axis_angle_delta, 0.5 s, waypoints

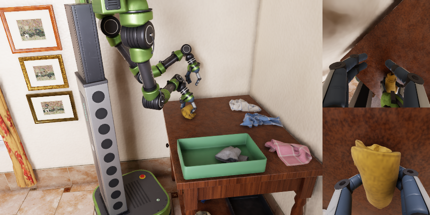R 482 -22 782, 6 -10 -99, -51 85 -11, 8, tips 0 -11 139, 12 15 143, -12 15 143. L 609 122 932, 3 11 -99, 37 -93 -9, 40, tips 0 29 145, 12 -28 147, -12 -28 147. Base. Camera -327 -1252 1542, 39 81 -43, 89 -46 -5

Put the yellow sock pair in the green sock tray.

right position: 0.0 0.0 2.5; gripper: 0.0; thumb: 0.0 -0.1 0.4; index: 0.0 -0.1 0.2; middle: 0.0 -0.1 0.2
left rotation: -0.73 -0.05 0.69 0.4; gripper: 4.0; thumb: 0.0 -0.1 0.0; index: 0.0 0.0 0.0; middle: 0.0 0.0 0.0
base: 0.0 0.0 0.0
